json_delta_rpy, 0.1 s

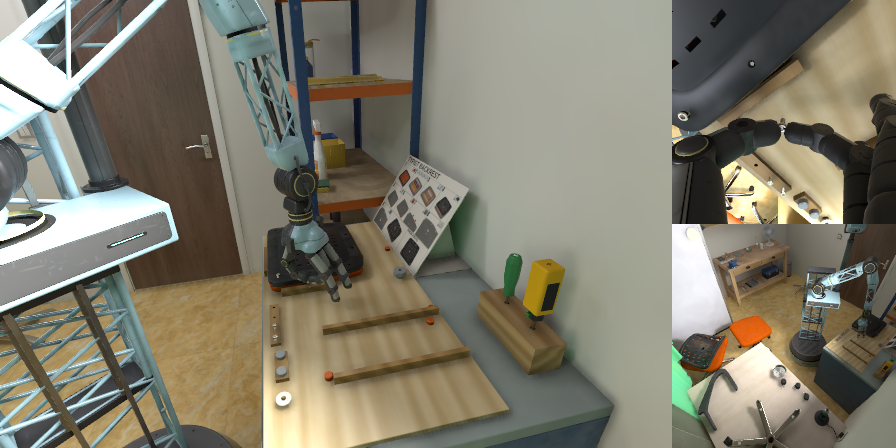R 243 502 72, 3 0 -100, 98 22 3, 3, tips 0 -15 159, 30 98 175, 0 10 160, -30 94 176. Base. Camera 798 -8 588, -60 68 -43, 77 64 -5

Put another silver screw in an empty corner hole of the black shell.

{"arm": {"position": {"x": 2.8, "y": 17.9, "z": 3.7}, "rotation": {"roll": -0.1, "pitch": 0.2, "yaw": -7.4}, "grip": 0.00}}
